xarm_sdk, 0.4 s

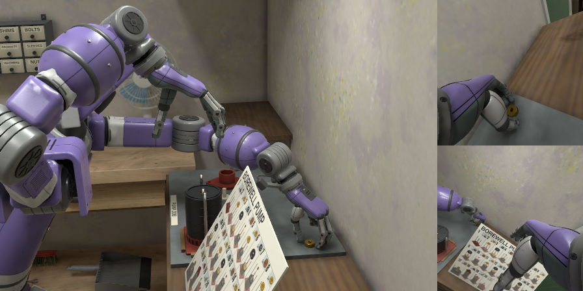R 378 -243 393, 0 0 -100, 100 0 0, 96, tips 15 -12 123, 21 106 124, 4 106 125, -13 107 122. L 678 -51 28, 0 0 -100, -81 59 0, 34, tips 15 -22 124, 23 -72 125, 6 -72 125, -10 -40 66. Base. Camera 344 -1233 707, 9 94 -33, 99 -10 -3
right.set_servo_cartesian([378.5, -242.6, 393.1, -180.0, 0.0, 90.0])
right.set_gripper_position(850)
right.move_thumb(14.9, -12.0, 123.1)
right.move_index(21.1, 105.6, 124.2)
right.move_middle(3.9, 106.3, 125.3)
right.move_ring(-12.5, 106.7, 121.6)
left.set_servo_cartesian([677.7, -50.9, 27.8, -179.8, 0.0, -126.1])
left.set_gripper_position(305)
left.move_thumb(15.0, -22.2, 123.9)
left.move_index(23.5, -71.7, 125.5)
left.move_middle(6.2, -71.6, 125.0)
left.move_ring(-10.2, -40.0, 65.9)
base.move(0.0, 0.0, 0.0)

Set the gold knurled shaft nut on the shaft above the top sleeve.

right.set_servo_cartesian([378.6, -243.0, 393.3, -180.0, -0.1, 90.0])
left.set_servo_cartesian([678.3, -50.6, 25.6, -179.8, 0.0, -126.2])
left.set_gripper_position(202)
left.move_thumb(15.2, -30.1, 123.9)
left.move_index(23.5, -63.5, 125.4)
left.move_middle(6.2, -63.6, 125.0)
left.move_ring(-10.3, -40.3, 65.2)
base.move(0.1, 0.1, 0.0)
